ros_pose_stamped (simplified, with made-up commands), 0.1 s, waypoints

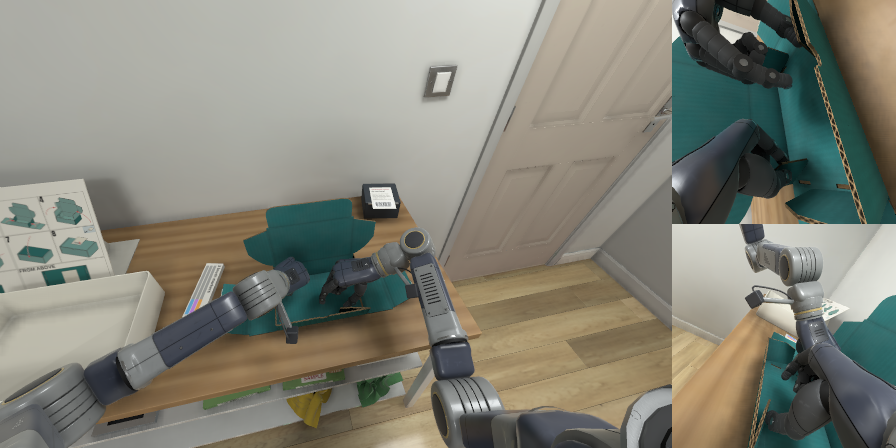R 461 -41 63, -12 40 -91, 5 91 40, 30, tips 15 16 124, 15 77 126, 6 44 74, -10 40 66, -21 39 59. L 536 80 38, 43 36 -83, -56 82 7, 0, tips 10 -41 124, 16 -53 125, 6 -45 63, -10 -43 56, -22 -42 51. Base. Camera 112 -8 658, 72 -7 -69, -10 -99 0
right_pose: {position: {x: 0.4614, y: -0.0413, z: 0.0626}, orientation: {x: -0.013, y: -0.976, z: -0.206, w: 0.066}}
right_gripper: {position: 0.0296}
right_thumb: {thumb_x: 0.0151, thumb_y: 0.0157, thumb_z: 0.1244}
right_index: {index_x: 0.0150, index_y: 0.0769, index_z: 0.1257}
right_middle: {middle_x: 0.0059, middle_y: 0.0437, middle_z: 0.0745}
right_ring: {ring_x: -0.0102, ring_y: 0.0401, ring_z: 0.0662}
right_little: {little_x: -0.0210, little_y: 0.0392, little_z: 0.0595}
left_pose: {position: {x: 0.5363, y: 0.0798, z: 0.0381}, orientation: {x: -0.272, y: 0.916, z: 0.119, w: 0.270}}
left_gripper: {position: 0.0000}
left_thumb: {thumb_x: 0.0103, thumb_y: -0.0409, thumb_z: 0.1235}
left_index: {index_x: 0.0165, index_y: -0.0526, index_z: 0.1254}
left_middle: {middle_x: 0.0063, middle_y: -0.0448, middle_z: 0.0628}
left_ring: {ring_x: -0.0098, ring_y: -0.0428, ring_z: 0.0557}
left_little: {little_x: -0.0217, little_y: -0.0416, little_z: 0.0512}
base: {forward: 0.0000, left: 0.0000, turn_left: 0.000}

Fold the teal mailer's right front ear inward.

right_pose: {position: {x: 0.4664, y: -0.0425, z: 0.0660}, orientation: {x: -0.014, y: -0.976, z: -0.206, w: 0.067}}
right_gripper: {position: 0.0299}
right_thumb: {thumb_x: 0.0158, thumb_y: 0.0164, thumb_z: 0.1248}
right_index: {index_x: 0.0148, index_y: 0.0769, index_z: 0.1257}
right_middle: {middle_x: 0.0058, middle_y: 0.0439, middle_z: 0.0739}
right_ring: {ring_x: -0.0104, ring_y: 0.0402, ring_z: 0.0661}
right_little: {little_x: -0.0210, little_y: 0.0386, little_z: 0.0590}
left_pose: {position: {x: 0.5357, y: 0.0814, z: 0.0260}, orientation: {x: -0.266, y: 0.921, z: 0.123, w: 0.258}}
left_thumb: {thumb_x: 0.0189, thumb_y: -0.0742, thumb_z: 0.1064}
left_index: {index_x: 0.0235, index_y: -0.0196, index_z: 0.1063}
left_middle: {middle_x: 0.0063, middle_y: -0.0448, middle_z: 0.0627}
left_ring: {ring_x: -0.0099, ring_y: -0.0430, ring_z: 0.0553}
left_little: {little_x: -0.0211, little_y: -0.0408, little_z: 0.0520}
base: {forward: 0.0000, left: 0.0001, turn_left: 0.001}
